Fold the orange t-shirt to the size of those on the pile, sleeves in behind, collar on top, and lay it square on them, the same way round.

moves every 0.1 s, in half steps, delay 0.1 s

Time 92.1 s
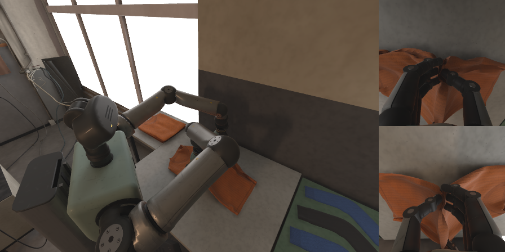C536 R507699414503600505421499562002t500493642i523507644m500512646r477508645e519595343 L541699458504600505579500439001t500507642i523493645m500487646r477493645e467604461

R498486498 L498486498
Li500501500r500501500
hold
Lt500495498
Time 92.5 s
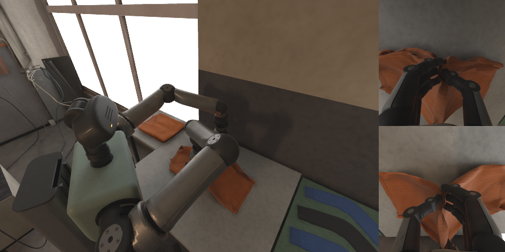C536 R507697414504600505421500562002t500493642i523507644m500512646r477508645e519594343 L541697458504600506579500439001t500507642i523494645m500487646r477493645e467603461

Lm500507498
hold
hold
L498496494
L500496494
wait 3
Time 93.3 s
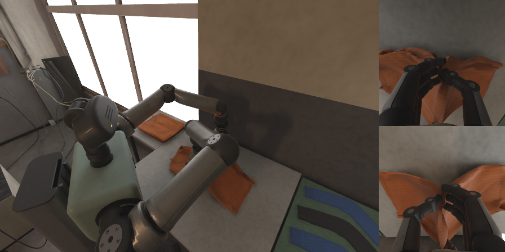C536 R507697414504600505421500562002t500493642i523507644m500512646r477508645e519594343 L541697458504600506579500439001t500507643i523494645m500488646r477493645e467603461

hold
hold
hold
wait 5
R498494498502500498500 L498492496
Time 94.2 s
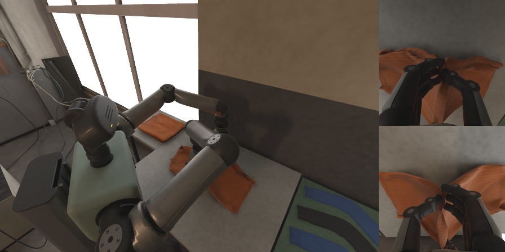C536 R507697414504600505421500562002t500493642i523507644m500512646r477508645e519594343 L541697458504600506579500439001t500507643i523494645m500488646r477493645e467603461

R498488498 L498486496
R498480496e496486496 L498480498
R498474496502500500500e496482494 L496476498502500498500
R498470498502500498500 L496470498
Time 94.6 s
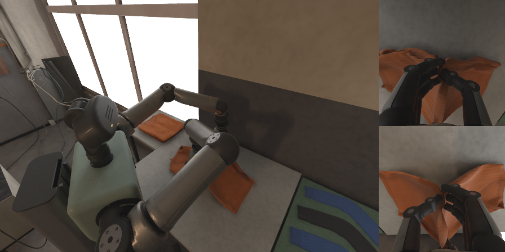C536 R507693414505600506421500561002t500493642i523507644m500512646r477508645e518591342 L541693458505600506579500439001t500507643i523494645m500488646r477493645e466601461

R498464498502500498500 L496464498502500498500
R498460498504500498500 L496458498504500498500
R498454498504500498500 L498454498504500498500e496470488
R496454496502500498500 L496454496504500498500e496464484
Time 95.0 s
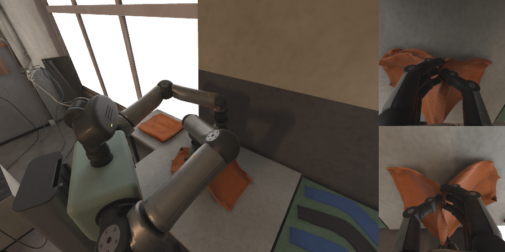C536 R507685414506599509421500561002t500493642i523507644m500512646r477508645e518586340 L541685458507599508579500439001t500507642i523494645m500488646r477493645e464596460

R496454496502500498500 L496452496e494468486
R496452498504500498500 L496450498504500498500
R498454498504500498500 L496452500504500498500
R498454498502500498500 L498454498504500498500
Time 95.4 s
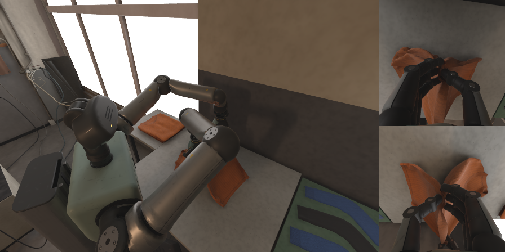C536 R507675415508599511421499561002t500493642i523507644m500512646r477508645e516581336 L540675458508599511579500439001t500507642i523494645m500488646r477493645e462589459

R496454498502500498500 L496454498502500498500e494472486
R496454498504500496500 L496452496502500498500e492464482
R496452498 L496452496504500498500e494468482
R496452496502500498500 L496452498504500498500e494476486
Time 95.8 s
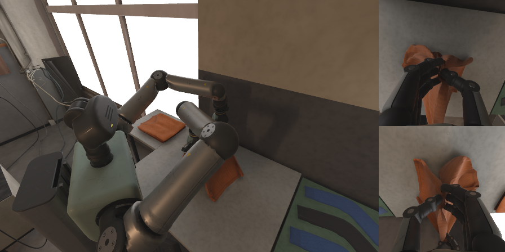C536 R506665415510599513421500561002t500493642i523507644m500512646r477508645e514576334 L540665458510599513579500439001t500507642i523494645m500488646r477493645e460582456

R496454498504500498500 L496454498504500498500
R498454498504500498500 L496454498504500498500
R498454498502500498500 L498452498504500498500e494474480
R496452498504500496500 L496450498e492468474
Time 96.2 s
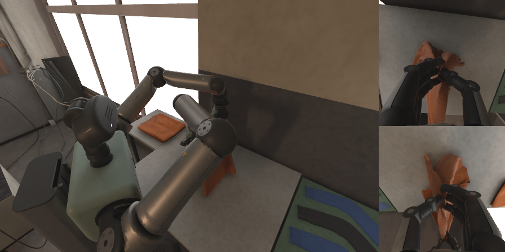C536 R506655415511598515421500561002t500493642i523507644m500512646r477508645e511571331 L540655459511598515579500439001t500506642i523494645m500488647r477493645e457576453

R494454498 L496452498504500498500e492472476
R496454496502500498500e480476488 L496452496504500496500e494480482
R498454498504500498500e474468486 L496454496e496484484
R498452498504500498500e470466484 L496454498504500498500e498482482
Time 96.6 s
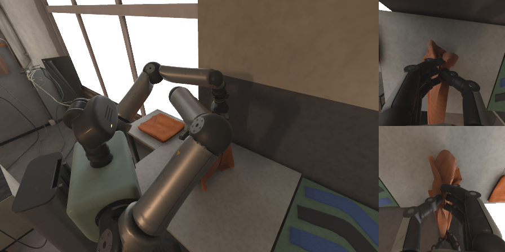C536 R505645415513598518421499561002t500493642i523507644m500513646r477508645e507565328 L539645459513598517579500439001t500506642i523494645m500488647r477493645e455571449

R496454498502500498500e476474488 L496454498504500498500e496478476
R496458498504500498500e482482492 L498456498e496474472
R498462498 L498460498502500498500e496480474
R498468496502500498500 L496468498504500498500
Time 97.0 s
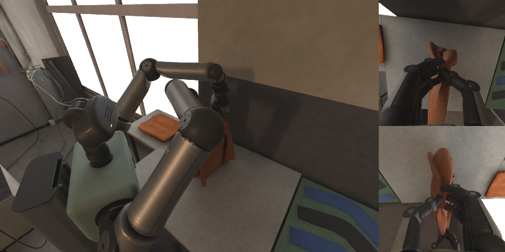C536 R505636415514597520421499561002t500493642i523507644m500513646r477508645e502560326 L539636459515597519579500439001t500506642i523494645m500488647r477493645e453565445

R498474496502500498500 L498474498
R498480498 L498478498
R498484498 L498484498
hold
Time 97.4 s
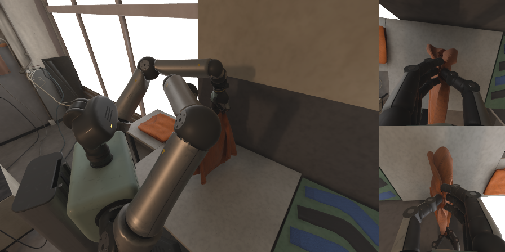C536 R505632415515597520421499561002t500493642i523507644m500513646r477507645e500559325 L539632459515597520579500438001t500506642i523494645m500488647r477493645e452564442

L498496496502500498500
hold
hold
hold
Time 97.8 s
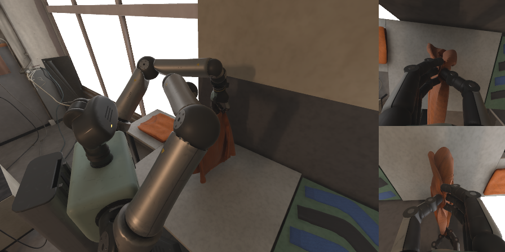C536 R505632416515597520421499561002t500493642i523507644m500513646r477507645e500559325 L539632459516596521579500438001t500506642i523494645m500488647r477493645e452563443

hold
hold
hold
hold
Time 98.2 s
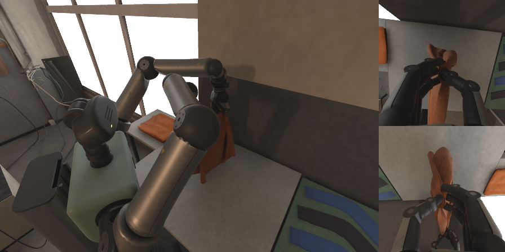C536 R505632416515597520421499561002t500493642i523507644m500513646r477507645e500559325 L539632459516596521579500438001t500506642i523494645m500488647r477493645e452563443

hold
hold
hold
hold
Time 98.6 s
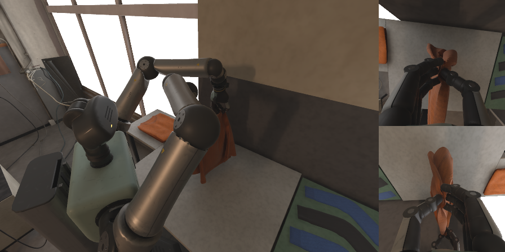C536 R505632416515597520421499561002t500493642i523507644m500513646r477507645e500559325 L539632459516596521579500438001t500506642i523494645m500488647r477493645e452563443

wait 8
L498498498
Re506496502 Le508498502
Re510492502 Le508492506
R500500496e512488504 L498500496e506488508
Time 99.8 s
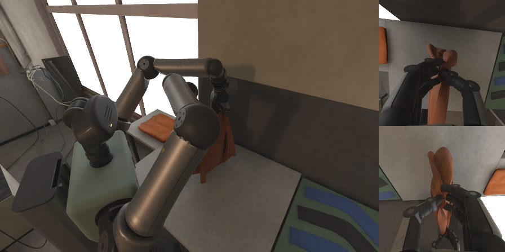C536 R505632415515597520421499561002t500493642i523507644m500513646r477507645e501557325 L539632459516597521579500439001t500506642i523494645m500488646r477493645e452562444

Re514486504 L498500496500500500500e506486510
Re516482506 Le508482512
Re518480508 Le508480514
Re518478508 Le508478516
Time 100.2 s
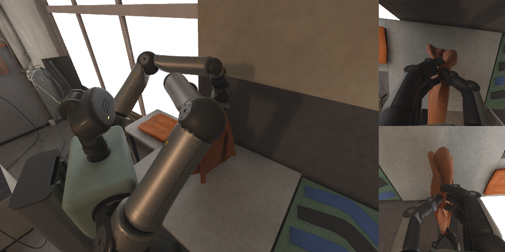C536 R505632415515597520421499561002t500493642i523507644m500513646r477507645e504553326 L539632459516597521579501439001t500506642i523494645m500488647r477493645e452558447

Re518478508 Le508478514
Re516478508 Le510478514
Re516480508 L498498498e510480512
Re514482508 Le510480510
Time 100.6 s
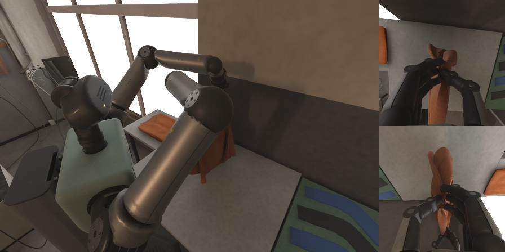C536 R505632415515597520421499561002t500493642i523507644m500513646r477507645e507548327 L539632459516597521579500439001t500506642i523494645m500488646r477493645e453553450

Re512486508 Le508484508
R500496498e508488506 Le508488506
Re506492504 L498494496
R498496496 L498494496
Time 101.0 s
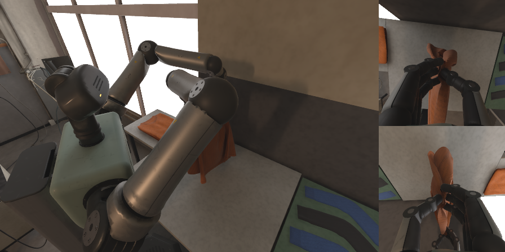C536 R505632416515597520421499561002t500493642i523507644m500513646r477507645e509545329 L539632459516597521579500439001t500506642i523494645m500488646r477493645e454549452

hold
hold
hold
hold
hold
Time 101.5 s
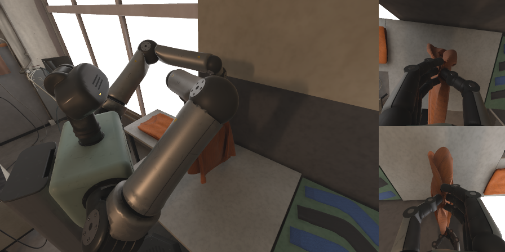C536 R505632416515597520421499561002t500493642i523507644m500513646r477507645e509545328 L539632459516597521579500439001t500506642i523494645m500488646r477493645e454549452

hold
hold
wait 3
R498498496502500498500 L498498498498500502500
L498498498494500504500
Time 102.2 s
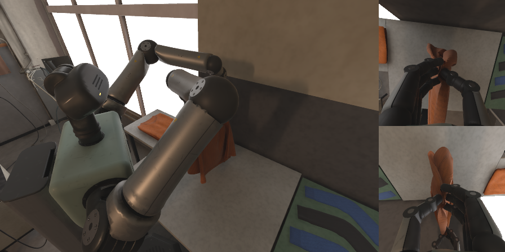C536 R505632416515597521421499561002t500493642i523507644m500513646r477507645e509545328 L539632459515597520579500439001t500506642i523494645m500488646r477493645e454549451

R498498496502500498500 L500498498492500506500
R498498496504500498500 L500498498490500508500
R498498496504500496500 L500498498488500510500
R498498496504500496500 L498496498486500510500
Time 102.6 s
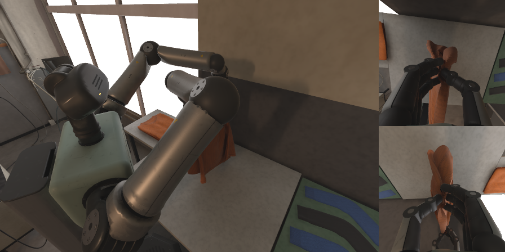C536 R505632415517596523421499561002t500493642i523507644m500513646r477507645e509545327 L539632459509599513579500439001t500507642i523494645m500488647r477493645e457551450

R498498496504500496500 L498496498486500512500
R498498496504500498500 L498498498486500512500
R500498496504500498500 L500498496486500510500
R500498496504500496500 L500498498486500510500
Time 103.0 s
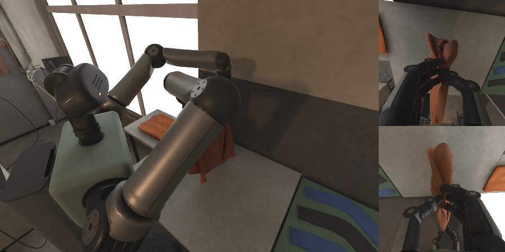C536 R505632415519595526421499561002t500493642i523507644m500513646r477507645e510545326 L539632459502600502579500439001t500507643i523494645m500488646r477493645e462553447

R498498496504500496500 L498500498486500512500
R498498496506500498500 L498498498488500510500
R498498496506500498500 L500496500490500508500
L498498498492500506500e544536470
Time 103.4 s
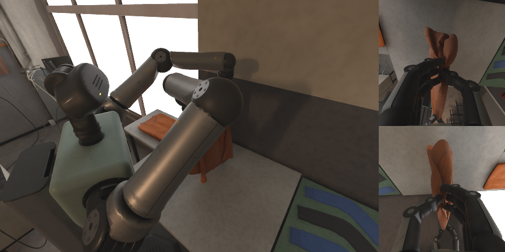C536 R505632415521593529421499561002t500493642i523507644m500513646r477507645e510544325 L539632460494599492579500439001t500507643i523494645m500488647r477493645e469557440

R498498498502500498500m500494498 L498498494
R496498498502500498500 L496500494498500502500
R496498498
L494500496500500500500
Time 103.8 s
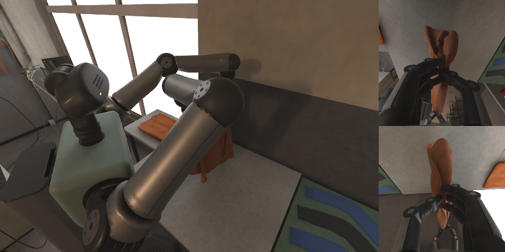C536 R505632415522593530421499561002t500493642i523507644m500513646r477507645e510544325 L539632459492599490579500438001t500507643i523494645m500488647r477493645e473560438

hold
hold
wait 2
L494498496
L492498496
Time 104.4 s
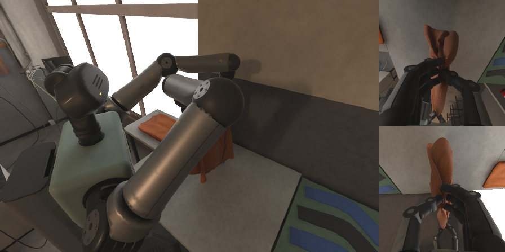C536 R505632415522593530421499561002t500493642i523507644m500513646r477507645e510544325 L539632459493599489579499438001t500507643i523494645m500488647r477493645e473560439

hold
hold
hold
hold
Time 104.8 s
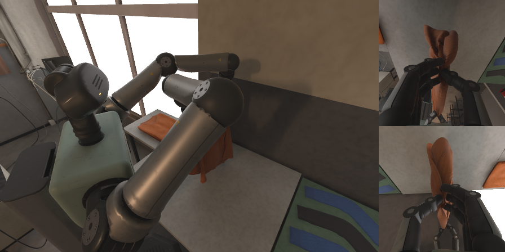C536 R505632415522593530421499561002t500493642i523507644m500513646r477507645e510544325 L539632459493599490579499439001t500507643i523494645m500488647r477493645e472560439

hold
hold
hold
L496500496
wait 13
R494498498 L492498496
R490496498 L486496498502500498500
R484494500 L480494500
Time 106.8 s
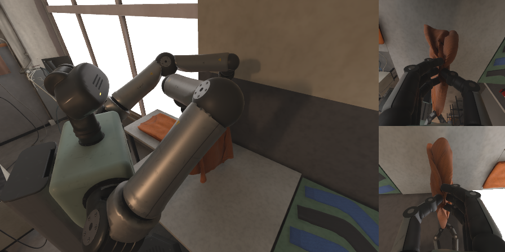C536 R504632415522593530421499561002t500493642i523507644m500513646r477507645e510544325 L538632459493599490579499438001t500507643i523494645m500488647r477493645e470559441

R478492502 L476494502504500496500e472480526
R474492504 L474492504506500496500e462474526
R472490504 L470490504506500496500e460474524
R472490504498500500500 L468490502506500494500
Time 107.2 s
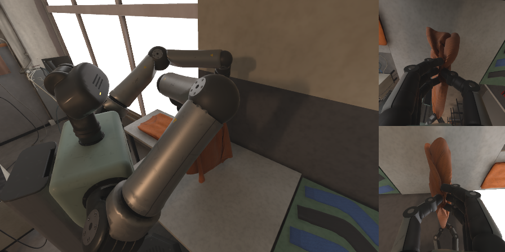C536 R499630417522593530421499561002t500493642i523507644m500513646r477507645e508543327 L533631461495600493579500438001t500507643i523494645m500488647r477493645e462553448

R472490504 L468490502506500494500
R470490506 L470490504506500496500
R470490506 L470490504506500496500
R472492504 L470488504506500496500
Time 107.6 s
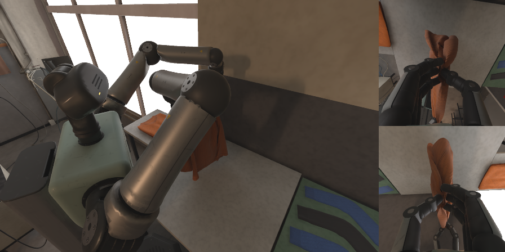C536 R493628419522593529421499561002t500493642i523507644m500513646r477507645e504542331 L527629462499600498579499438001t500507643i523494645m500488647r477493645e452550454

R472490504500500502500 L468490504506500496500
R470490504 L470490504506500496500
R470490504 L470490504506500496500
R470490504498500500500 L470490504506500496500
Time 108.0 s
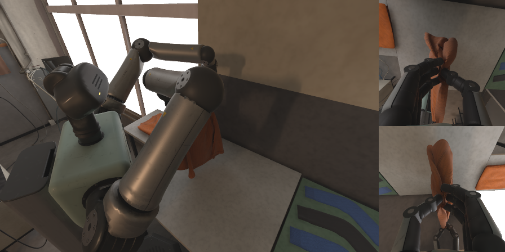C536 R487627420521593529421499561002t500493642i523507644m500513646r477507645e501541333 L520627464502600502579500438001t500507643i523494645m500488647r477493645e443548459

R470490504 L470490504506500496500
R470490506 L468490502506500496500
R472490504 L468490502506500496500
R470490504 L470490504506500496500
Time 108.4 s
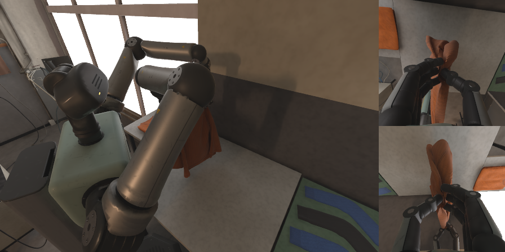C536 R481625422521594528421499561002t500493642i523507644m500513646r477507645e497540336 L514626465506600507579500438001t500506643i523494645m500488647r477493645e435547463

R472490504e478494512 L472490504506500496500
R476492502e480494510 L474490502506500496500
R480494502 L478492502504500496500
R484494500500500502500 L484494500502500498500
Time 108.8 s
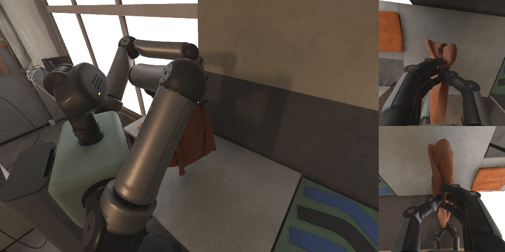C536 R475623423521594528421499561002t500493642i523507644m500513646r477507645e494539338 L509624467509599511579500438001t500506642i523494645m500488647r477493645e429547465

R488496498 L488496498t500495498
L494496498502500500500
hold
Li500501500r500501500
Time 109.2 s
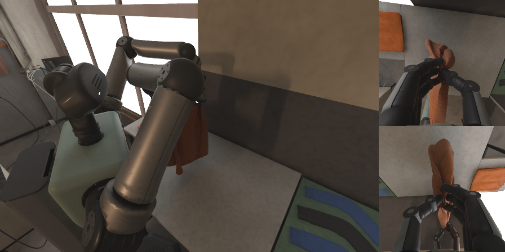C536 R474623424520594528421499561002t500493642i523507644m500513646r477507645e493539338 L507624467509599511579500438001t500506643i523494645m500487647r477493645e427547466

hold
Lt500494498
R498498498 Lm500508498
L500496496
